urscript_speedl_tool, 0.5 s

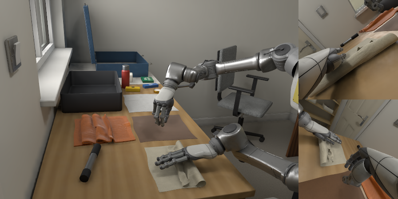R 83 468 952, -5 100 -7, -52 -9 -85, 26, tips 15 29 134, 26 71 135, 7 72 135, -11 43 71. L 149 573 744, -35 93 -7, 92 36 19, 39, tips 31 -105 100, 29 -155 105, 5 -166 110, -19 -157 105. Base. Camera 551, 2 36 93, 100 -5 0

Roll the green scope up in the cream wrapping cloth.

speedl(in_tool([0.000, 0.000, 0.000, 0.00, 0.00, 0.00]), a=5) # right
rq_move(190) # right
set_thumb([0.000, 0.000, 0.000]) # right
set_index([0.000, 0.000, 0.000]) # right
set_middle([0.000, 0.000, 0.000]) # right
set_ring([0.000, 0.000, 0.000]) # right
speedl(in_tool([-0.001, 0.021, -0.011, 0.00, 0.00, 0.00]), a=5) # left
rq_move(154) # left
set_thumb([-0.002, 0.001, 0.002]) # left
set_index([0.000, 0.000, 0.000]) # left
set_middle([0.000, 0.000, 0.000]) # left
set_ring([0.000, 0.000, 0.000]) # left
set_base([0.000, 0.000, 0.000])
